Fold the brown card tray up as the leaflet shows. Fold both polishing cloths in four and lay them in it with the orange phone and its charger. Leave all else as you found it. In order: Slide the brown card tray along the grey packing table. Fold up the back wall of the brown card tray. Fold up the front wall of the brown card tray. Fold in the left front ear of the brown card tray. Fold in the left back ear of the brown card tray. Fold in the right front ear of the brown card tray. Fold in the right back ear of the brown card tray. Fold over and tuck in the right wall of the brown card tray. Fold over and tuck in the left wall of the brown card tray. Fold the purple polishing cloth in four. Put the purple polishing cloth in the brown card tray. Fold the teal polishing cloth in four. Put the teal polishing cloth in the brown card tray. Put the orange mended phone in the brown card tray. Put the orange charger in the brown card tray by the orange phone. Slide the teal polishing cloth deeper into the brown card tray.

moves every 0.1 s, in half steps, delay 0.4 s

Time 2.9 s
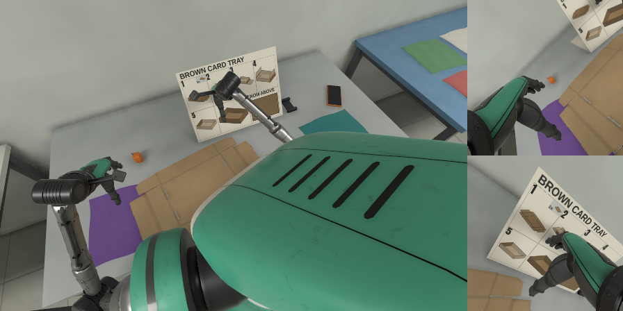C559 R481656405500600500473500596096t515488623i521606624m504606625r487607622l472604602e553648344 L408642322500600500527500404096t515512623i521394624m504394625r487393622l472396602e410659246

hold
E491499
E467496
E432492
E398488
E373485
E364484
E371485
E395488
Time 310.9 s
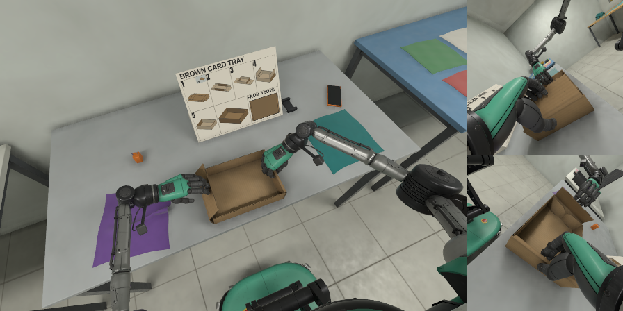C559 R530685347500600500410500457004t516534624i522554625m505552625r488551622l473551608e611624305 L463672322552584516420554474057t515489625i521418625m504417625r488417622l473415609e439636233

hold
hold
L508504503r500501500l500501500
L513508505t501495500i500503500m500501500
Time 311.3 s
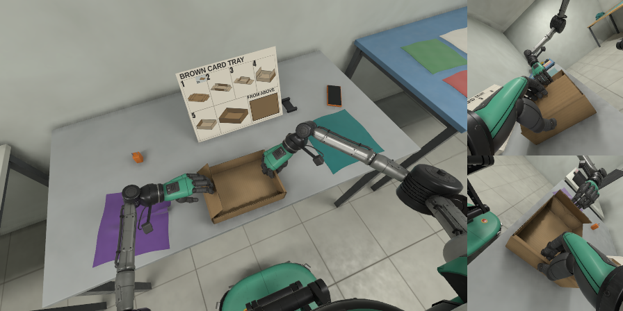C559 R530685347500600500410500457004t516534624i522554625m505552625r488551622l473551608e611624305 L466673323552584516420554474056t515489625i521418625m504418625r488417622l473415609e440636233

L518510504t501490499i500506500m500503500
L516510504t501485499i500508500m500504500r499502500l500501500
L514510503t500502500i500499500m500501500
L509512503i500497500m500499501r500501500
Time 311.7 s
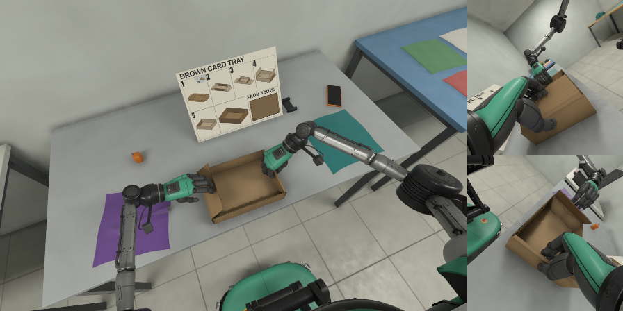C559 R530685347500600500410500457004t516534624i522554625m505552625r488551622l473551608e611624305 L467674324552584516420554474057t515489625i521417625m504418625r488417622l473416609e441637234

L509512503i500495500
Rt501528489m500490495 L509510503i500498500m500498501
L509512503498500510500
L509516503496500518500t499500500i500501500r500501500e490492498
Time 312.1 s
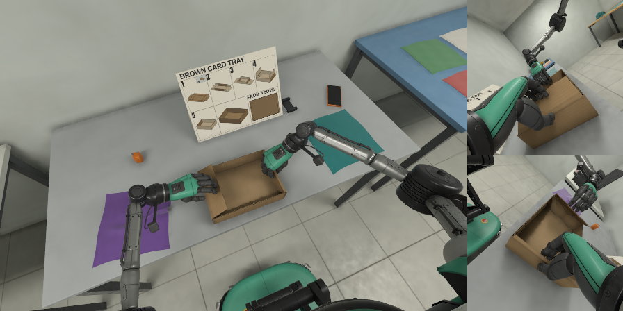C559 R530685347500600500410500457004t516534624i522554625m505552625r488551622l473551608e611624305 L470676324552584516420554474044t516481624i521422625m504421625r487419622l473417609e442638234

L509516503494500523500t500499500e487488500
L508516501492500523500t500499500
L506510500494500515500
hold
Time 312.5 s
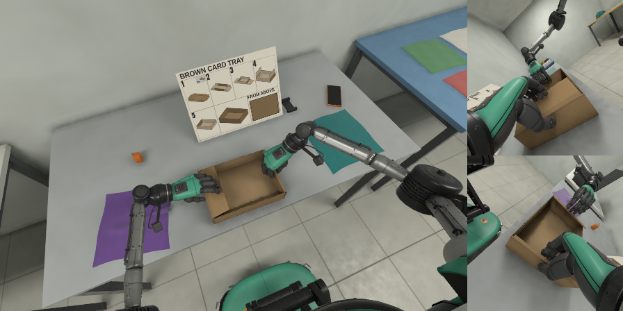C559 R530685347500600500410500457004t516534625i522553625m503552625r488551622l473551608e611624305 L471679325547587515417549473052t515487624i521419625m504421625r488419622l473417609e442637234

hold
L502506501497500508500r500501500l500502500
L502510501494500515500i500502500m500502500r500502500
L502516501492500521500t500492500i500504500r500505500l500506500
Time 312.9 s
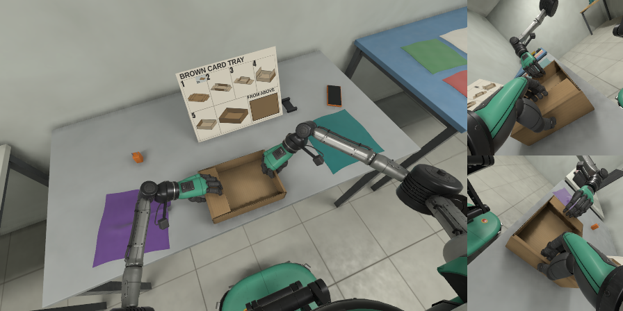C559 R530685347500600500410500457004t516534625i522553625m503552625r488551622l473551608e611624305 L472681325537592512412539472052t515487624i521420625m504420625r488420622l473417609e440636235

L502516501494500521500
L502512501495500513500l500503500
L500506500498500506500t501494499i500504500m500504500r500504500l500503500
L500504500
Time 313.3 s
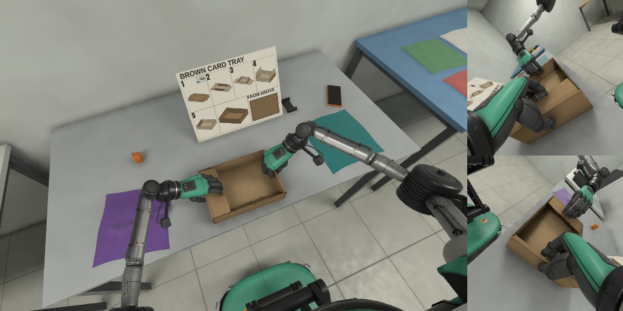C559 R530685347500600500410501457004t516534625i522553625m503552625r488551622l473551608e611624305 L472682325531595510410532471051t515486624i521421625m504420625r488421622l473419609e440635235

Lt500494499
hold
Lt500496499m500502499
L502504501499500502500t500494499i500504499m500503499
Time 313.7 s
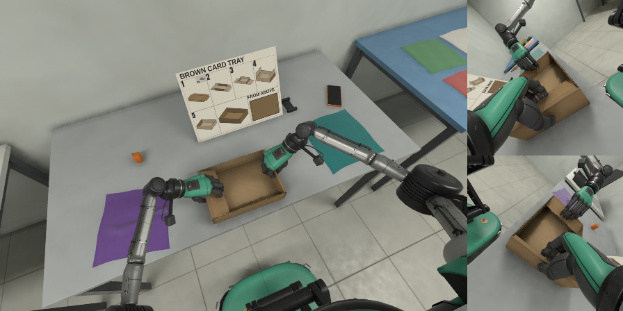C559 R530685347500600500410501457004t516534625i522553625m503552625r488551622l473551608e611624305 L472684325523597507408524470045t515482624i521423626m504421625r488426622l473424609e440635236

L502506501497500508500r500502499
L502508501496500511500
L502512501495500513500i500502500
L500514500495500513500
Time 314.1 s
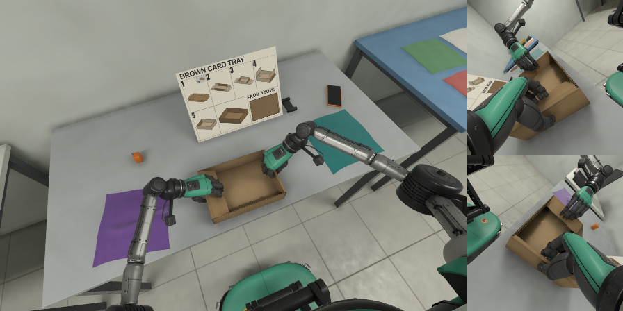C559 R530685347500600500410501457004t516534625i522553625m503552625r488551622l473551608e611624305 L472684325522597507408524470044t515482624i521424626m504422625r488427622l473425609e440634236

L500512500495500513500i500502500
L500510500495500513500t501495500i500503500m500502500l500502500
L498512499495500513500i500503500
L496514499496500511500m500502500
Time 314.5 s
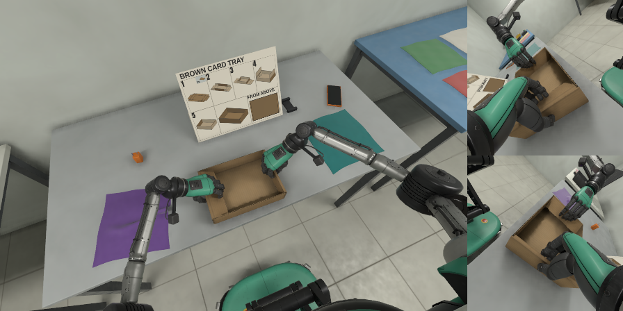C559 R530685347500600500410501457004t516534625i522553625m503552625r488551622l473551608e611624305 L472686325514599504406515469041t515480624i521425625m504424625r488429621l473425609e440634237

L496514499497500509500t500496500
L494512498497500508500
Li500502500
hold
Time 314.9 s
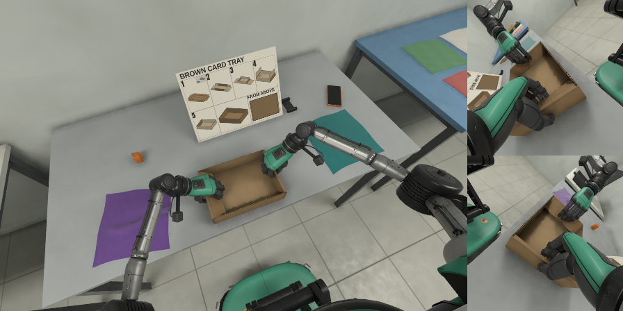C559 R530685347500600500410500457004t516534625i522553625m503552625r488551622l473551608e611624305 L471687325505600502405506469036t516478624i521427625m504426624r488429621l473427609e439633238

Lt500497499i499505499m500503500l500503500
Rt501528488m501490494 Lm500502500
Lm500502500
L496502499t500497500i500504500
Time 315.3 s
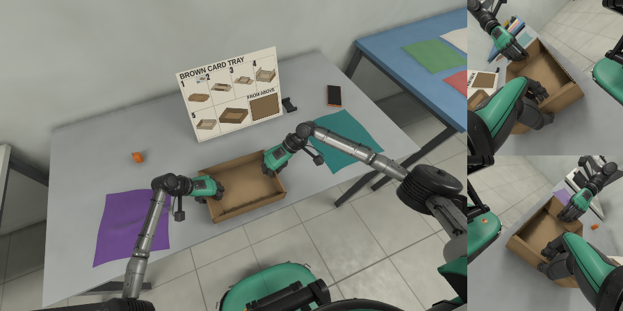C559 R530685347500600500410500457004t516534625i522553625m503552625r488551622l473551608e611624305 L470689325502600500405502469034t515476624i521428625m504426624r488429621l473427609e440632238

L494502498501500498500
L492502497501500496500
L492502497t500498500
L492502497501500496500
